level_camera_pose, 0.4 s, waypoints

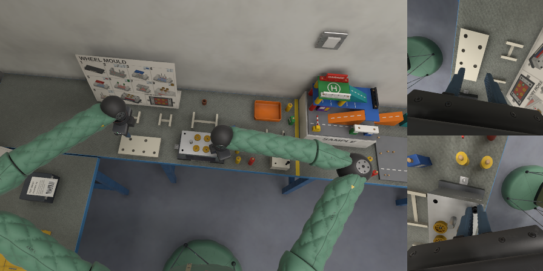R 68 1149 348, 0 100 0, 33 0 -94, 11. L -317 1077 429, 0 100 0, 10 0 99, 42. Base. Camera 1248, 0 94 35, 100 0 0
R517787337500600500533500406011 L421769357500600500510500599042 B500500500

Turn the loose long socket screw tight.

R517787337500600500446500416000
